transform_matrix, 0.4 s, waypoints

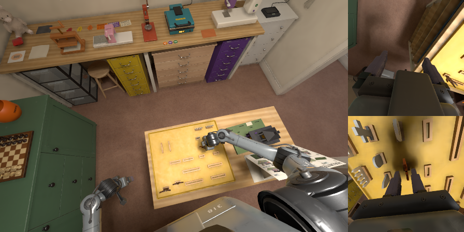R 255 -291 76, 0 0 -100, -98 20 0, 28. L 241 300 158, 0 0 -100, 7 -100 0, 93. Base. Head -23 69. Camera 211 -22 1051, 33 -14 -93, -39 -92 0
right matrix: -0.196 -0.981 -0.002 0.255 -0.981 0.196 0.001 -0.291 -0.001 0.002 -1.000 0.076; gripper: 0.028
left matrix: 0.998 0.065 0.000 0.241 0.065 -0.998 -0.002 0.300 0.000 0.002 -1.000 0.158; gripper: 0.093
base: 0.000 0.000 0.000
head: -0.400 1.200

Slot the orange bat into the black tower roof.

right matrix: -0.196 -0.981 -0.002 0.254 -0.981 0.196 0.002 -0.290 -0.001 0.002 -1.000 0.042
